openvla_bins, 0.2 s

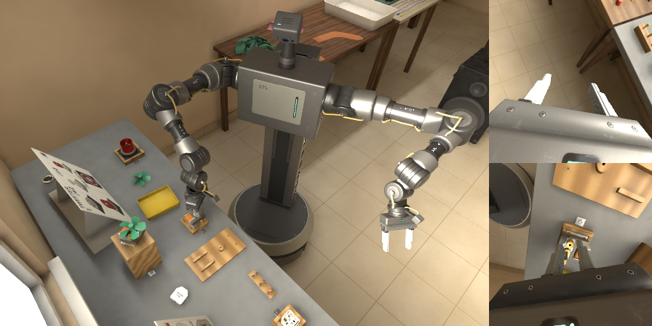R -182 192 1341, -1 68 73, -27 70 -66, 24. L 538 294 1181, 7 97 22, -99 9 -10, 73. Base. Camera 1216, 1 -68 -73

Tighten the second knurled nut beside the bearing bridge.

128 131 131 128 109 107 0 128 128 128 128 128 128 169 128 128 128
